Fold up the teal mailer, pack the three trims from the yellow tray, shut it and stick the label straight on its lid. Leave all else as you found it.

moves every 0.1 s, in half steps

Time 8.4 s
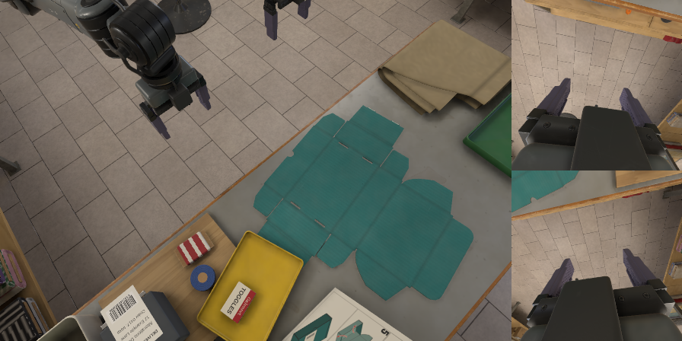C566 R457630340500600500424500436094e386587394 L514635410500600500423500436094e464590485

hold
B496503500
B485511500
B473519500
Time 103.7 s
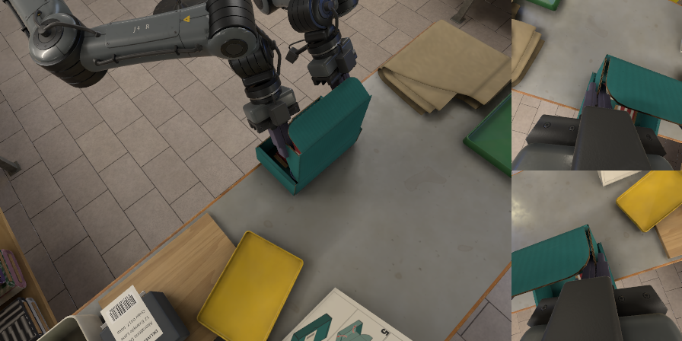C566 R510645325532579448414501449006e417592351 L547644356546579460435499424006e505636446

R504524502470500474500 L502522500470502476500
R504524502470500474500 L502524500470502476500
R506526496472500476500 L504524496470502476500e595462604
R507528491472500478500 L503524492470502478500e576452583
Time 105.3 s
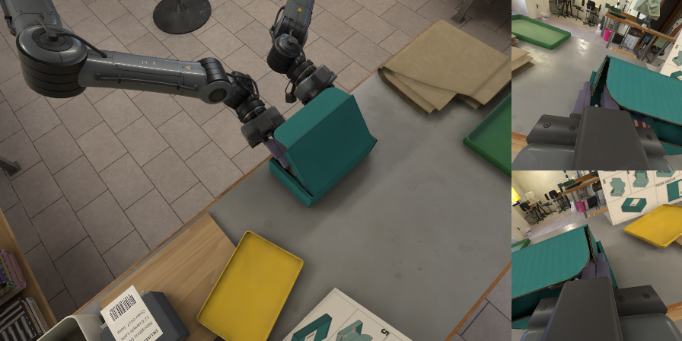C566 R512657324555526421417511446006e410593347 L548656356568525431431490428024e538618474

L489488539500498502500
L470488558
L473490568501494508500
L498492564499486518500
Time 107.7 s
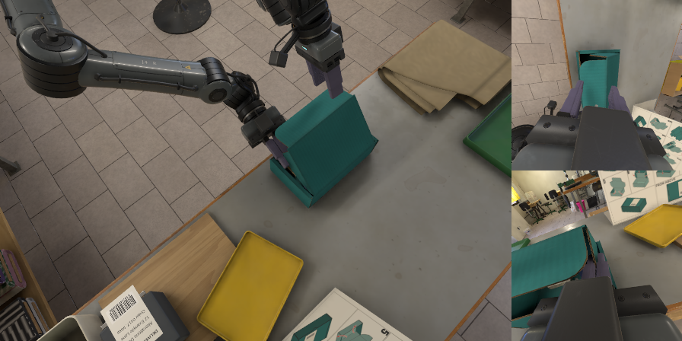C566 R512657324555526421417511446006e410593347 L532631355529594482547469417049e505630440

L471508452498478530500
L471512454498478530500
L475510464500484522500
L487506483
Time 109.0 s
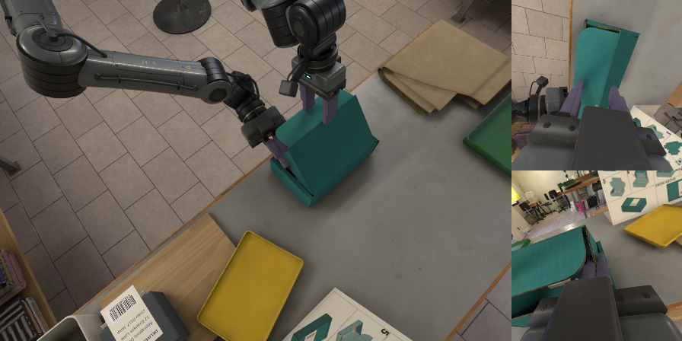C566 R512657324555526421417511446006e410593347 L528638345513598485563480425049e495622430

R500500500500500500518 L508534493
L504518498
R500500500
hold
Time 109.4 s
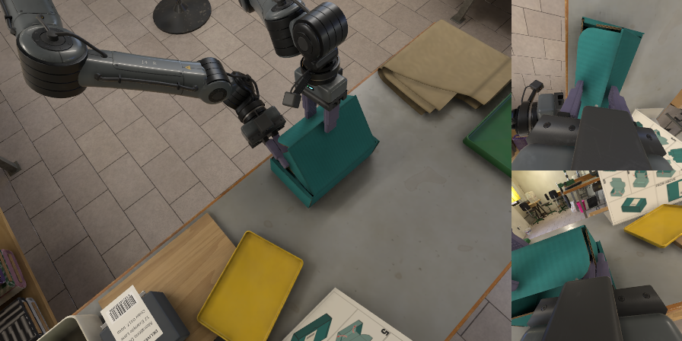C566 R512657324555526421417511446006e410593347 L529644344512598485562481424049e495622430

hold
hold
hold
hold
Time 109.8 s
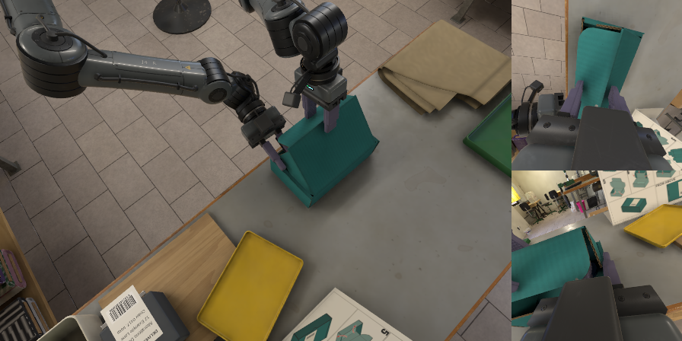C566 R512657324555526421417511446024e410593347 L529644344512598485562481424049e495623430

R498500502
R488496501
R476492506
R462488525
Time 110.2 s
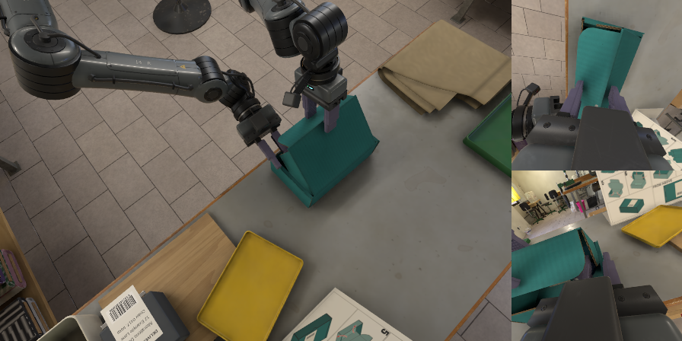C566 R508656325555526421417511446024e408593346 L529644344512598485562481424049e495623430

R451488542500500500494
R444492530498492502500
R446498504496482504500
R478504471494476506500e502404504
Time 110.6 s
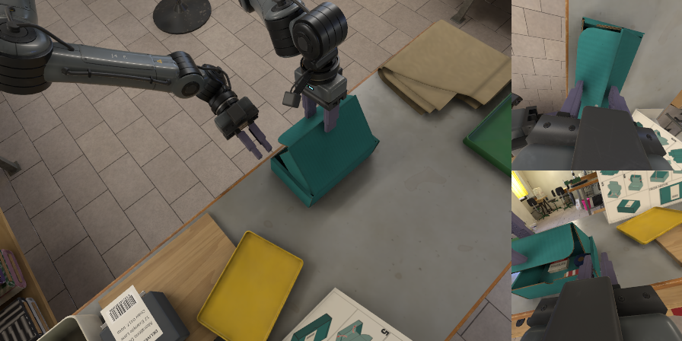C566 R497655330561526426422508438018e401584342 L529644344512598485562481424049e495623430

R514510449495472508500e519422515
R544512441495468508500e519464513
R554512444495470508500e508504503
R544514465496482506500e502524498
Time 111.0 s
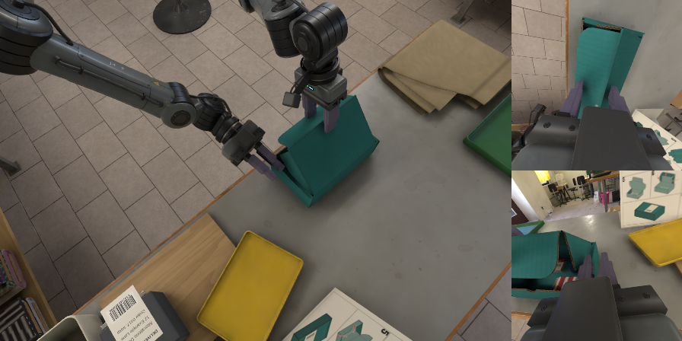C566 R507657317574527439436501423018e404575345 L529644344512598485562481424049e495623430

R525520486e500532496
R512522497500498500500e502530498
R504520500e500526498
hold
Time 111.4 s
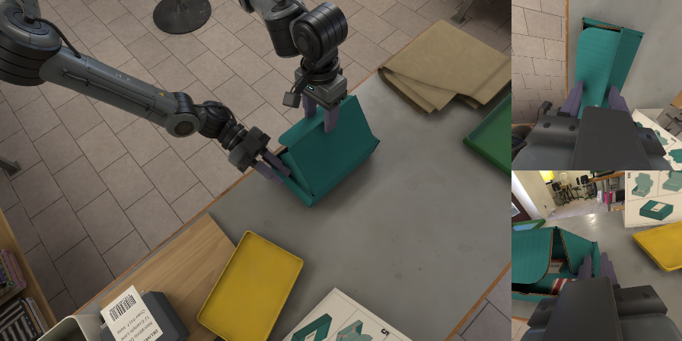C566 R509660316575526440438501422018e404581344 L529644344512598485562481424049e495623430

hold
hold
L504518496489500491500
L506532494477500482500
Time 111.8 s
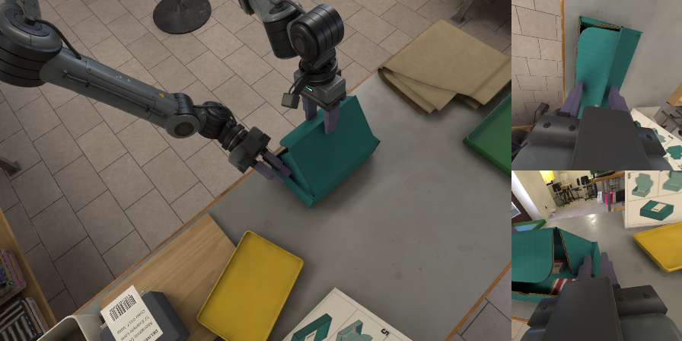C566 R509660316576526440438501422018e404582344 L530646343517597480561474426049e495625432

R498514502 L504538496472500478500
L504536498472498476500
L500534500472500476500
L496532504474500478500
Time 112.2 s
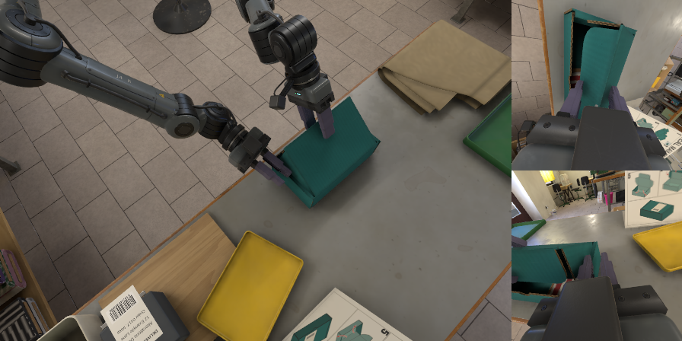C566 R509660316576526440438501422018e404582344 L530653343532586461555449434049e494640442

L496530506483500485500
L496526504492500495497
L496524504504500504509
L493522509515500511510
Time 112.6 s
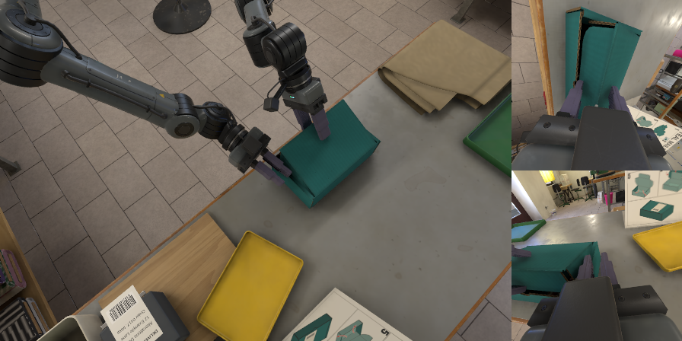C566 R509660316576526440438501422018e405582344 L529657344534584459554446435050e493646447

L489522515517500513500
L485524521515500513500
L485528521513500511500
L487532517511500507500
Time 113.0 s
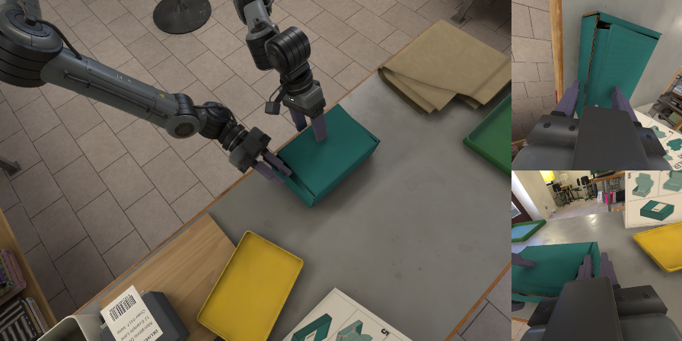C566 R510660316576526440438501422018e404582344 L527662347528590467558457430060e492645446

L493534509
L494534504502500502500
L496524504
R494510502500500504518
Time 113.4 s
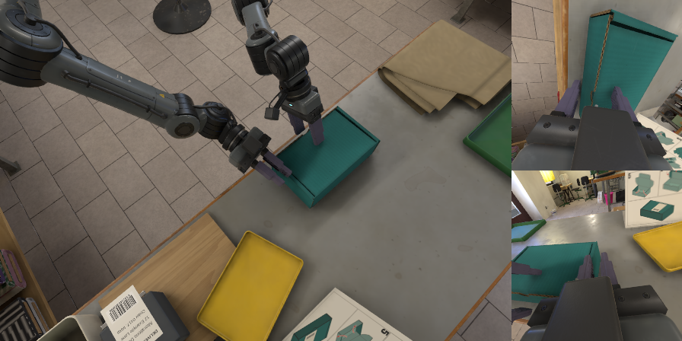C566 R510660316576526440438501422018e404582344 L526667348527591468558458430060e490647447

R482488503496500506500e473494488 L498508502502500502500
R466468502493500511500e444490478 L498502502
R440470498483500515500e430492475 L498482502
R419484494475500520500e426500479 L498456502
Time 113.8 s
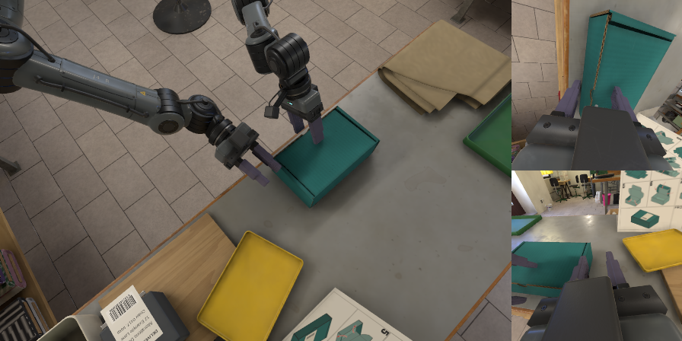C566 R500655316573527438438488422036e395581340 L526664348526591469558459430060e490646446

R411496492471500522500e426504479 L500440500
R413498488469498520500e435508487 L502444500
R414500480469498520500e439508488 L500466500
R418500472471498522500e439506494
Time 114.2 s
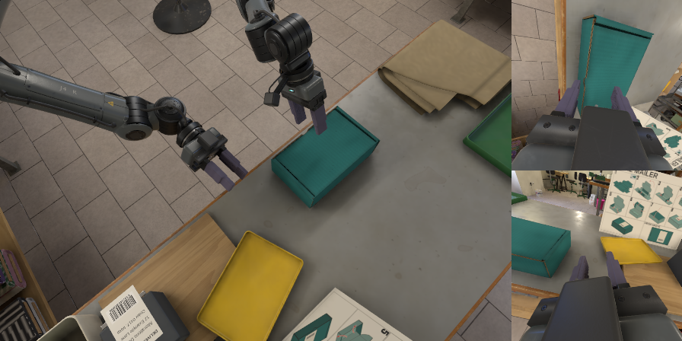C566 R480654313570524433443461427036e379582337 L526655348526591469558459430060e494642444

R423502461471500522500e437516494
R428502451469500522500e433526495
R430502445469498522500e426532499 L502500500
R430500443469498520500e424536505
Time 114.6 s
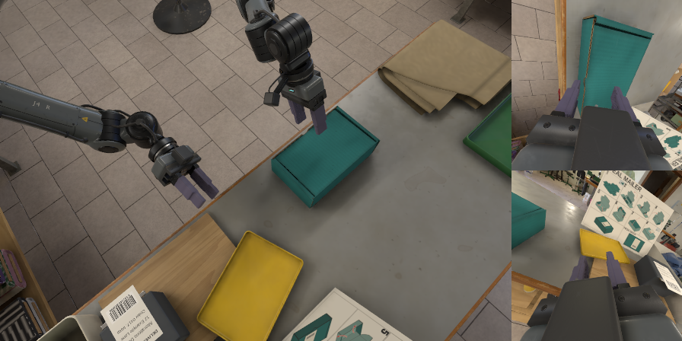C566 R464654302567520428453437438036e364586337 L526654348526591469558459430060e494642444

R430500441469498520500e424538509
R432502443471498522500e427534513
R432502443471500522500e431528519
R430502441469500522500e435534521
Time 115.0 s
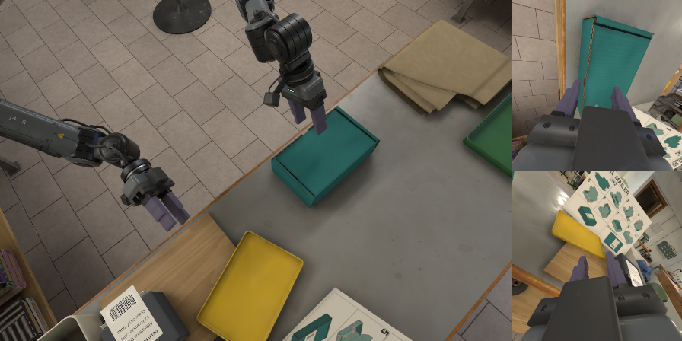C566 R449655289564515425465418454036e348594340 L526655348526591469558459430060e494642444

R430500441469498522500e439530522
R430500443471498520500e446526524
R432500443471498520500e454524523
R432504443471498522500
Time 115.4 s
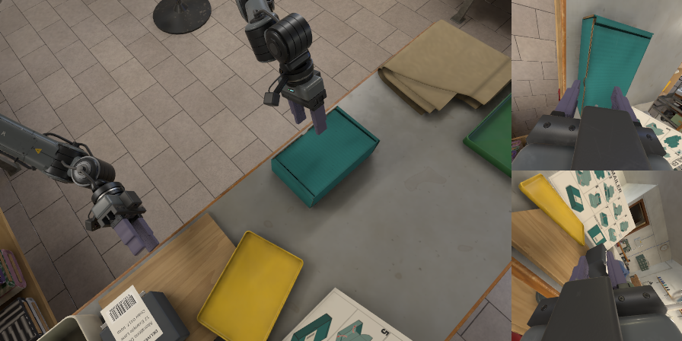C566 R434655276564508423480406474036e336600345 L526655348526591469558459430060e494642444

R432506443471500522500
R432508443471500520500
R432514445471498520500
R438514450473498520500
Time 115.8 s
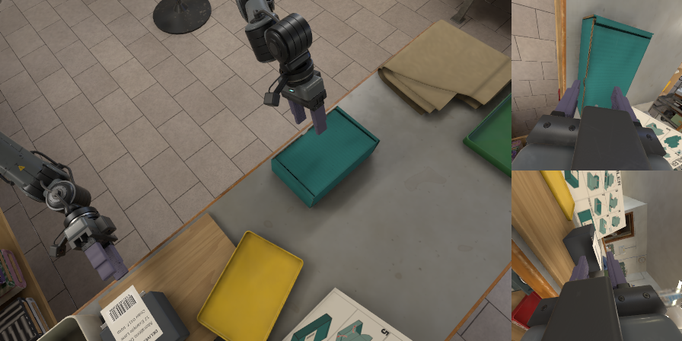C566 R419657263564501423496400495036e333601346 L526655348526591469558459430060e494642444

R462508471483500513500
R489502491
hold
hold
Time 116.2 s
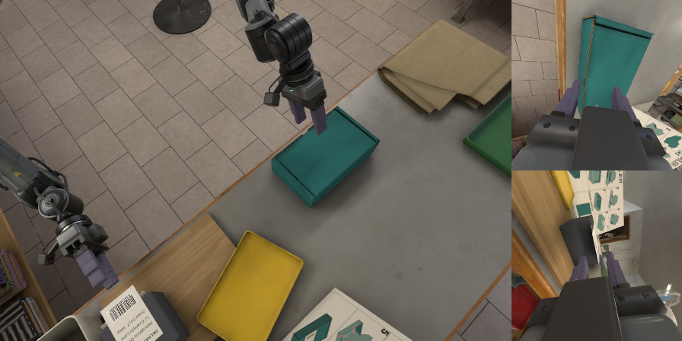C566 R416658261564500423500400500036e333603346 L526655348526591469558459430060e494642444

hold
hold
R500502498
hold
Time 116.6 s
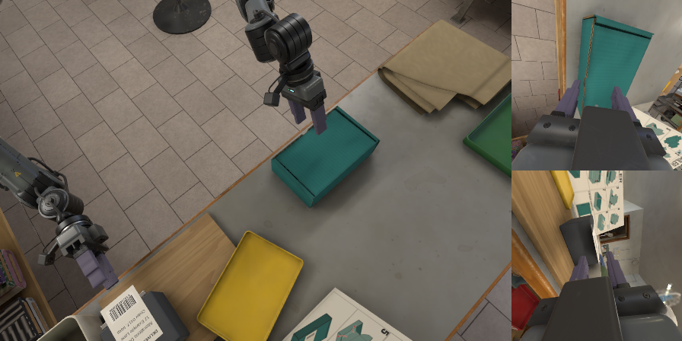C566 R416658261564500423500400500036e333603346 L526655348526591469558459430060e494642444

hold
R498500500
hold
hold
R526500470500500500488 L539494485498500498460
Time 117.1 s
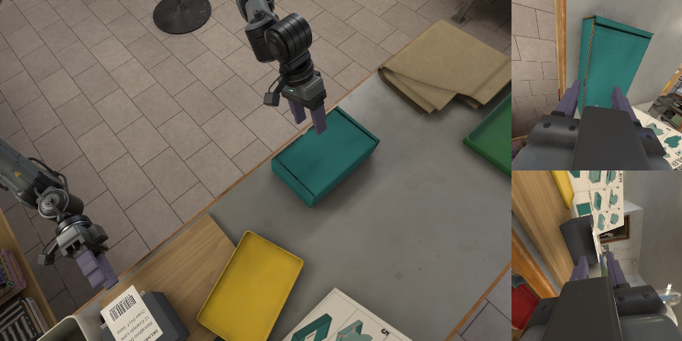C566 R415658261564500423500400500036e333603346 L526655348526591469558459430060e494642444

R550498442500498500500 L580490470498500498460
R549496448 L600484461498500498460
R526498472 L600482463
R503502492500502500476 L592486467498500498460
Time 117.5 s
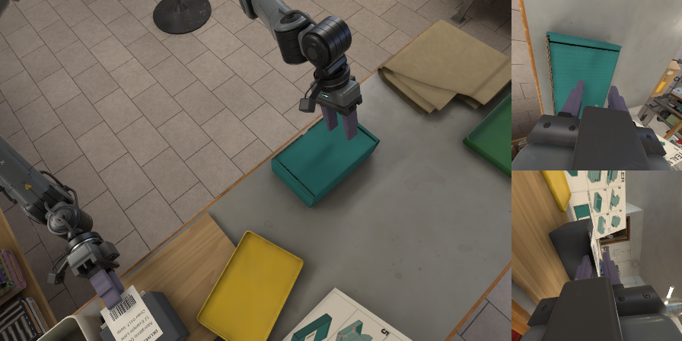C566 R424658251564500423500400500024e342606343 L545652341527591468558458430040e496631436

R494498504 L582490472496500496460
R493478517500500500500 L553492480
R494454532
R504450558
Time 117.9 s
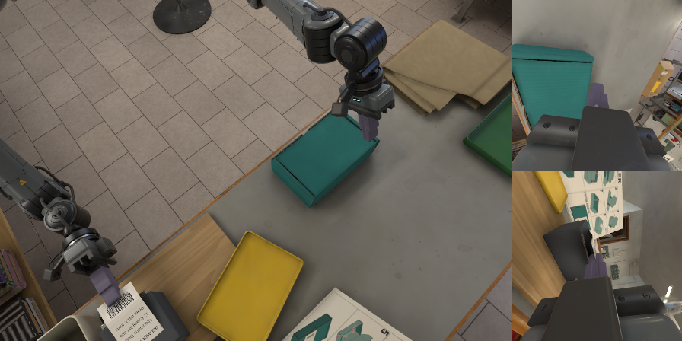C566 R424653254564500423500400500000e337602344 L557650336528590466557456431000e499621432

R525450568500500502500
R559466566502498502500
R583486562502498502500
R591498564502500502500e541504481
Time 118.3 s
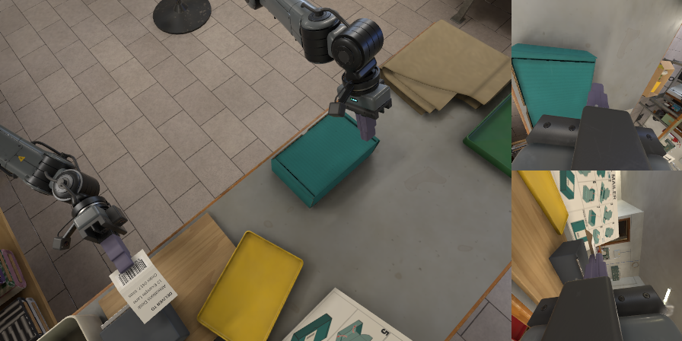C566 R434646269564502423501400499000e334599345 L557650337528590466557456431000e499622432

R587502566504500502500
R585500564504500502500
R585502564502500504500
R587500564502500502500e563514484
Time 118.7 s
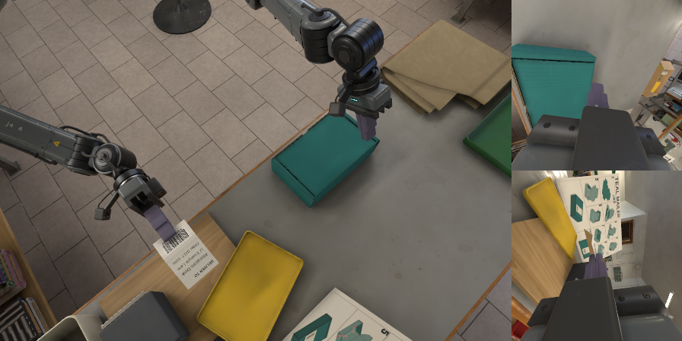C566 R453646283564505423503400496000e345601342 L557650337528590466557456431000e499622432

R587498564502500502500e565510485
R585500564504500502500e565512489
R585500564504500502500e574512491
R585500564502500504500
